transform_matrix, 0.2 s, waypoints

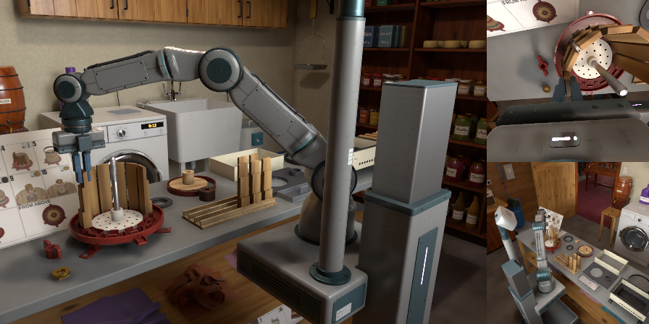R 446 493 945, 0 0 -100, 2 -100 0, 9. Base. Camera -539 772 1265, 74 -61 -28, -63 -78 1
matrix: 1.000 0.016 0.001 0.446 0.016 -1.000 0.003 0.493 0.001 -0.003 -1.000 0.945; gripper: 0.009
base: 0.000 0.000 0.000

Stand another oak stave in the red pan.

matrix: 1.000 0.016 0.009 0.445 0.016 -1.000 0.006 0.493 0.009 -0.005 -1.000 0.940; gripper: 0.000
